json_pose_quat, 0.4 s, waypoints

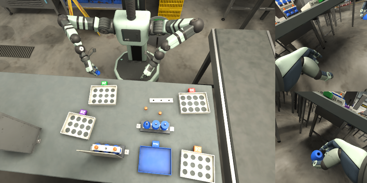R 421 -235 742, -5 41 -91, 99 14 1, 23, tips 12 15 105, 12 63 106, 6 37 56, -9 35 50. L 411 112 739, -12 -41 -91, -97 26 1, 39, tips 12 -4 105, 13 -74 106, 5 -37 62, -8 -34 55. Base. Camera 1043 187 1771, -43 -8 -90, -11 99 -4
{"right": {"position": [0.421, -0.235, 0.742], "rotation": [0.158, -0.640, -0.738, -0.141], "gripper": 0.023, "thumb": [0.012, 0.015, 0.105], "index": [0.012, 0.063, 0.106], "middle": [0.006, 0.037, 0.056], "ring": [-0.009, 0.035, 0.050]}, "left": {"position": [0.411, 0.112, 0.739], "rotation": [0.175, 0.595, -0.773, 0.130], "gripper": 0.039, "thumb": [0.012, -0.004, 0.105], "index": [0.013, -0.074, 0.106], "middle": [0.005, -0.037, 0.062], "ring": [-0.008, -0.034, 0.055]}, "base": [0.000, 0.000, 0.000]}

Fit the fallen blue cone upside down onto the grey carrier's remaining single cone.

{"right": {"position": [0.421, -0.235, 0.837], "gripper": 0.007, "thumb": [0.013, 0.021, 0.104], "index": [0.013, 0.058, 0.104], "ring": [-0.009, 0.034, 0.050]}, "left": {"position": [0.411, 0.112, 0.833], "gripper": 0.040}}
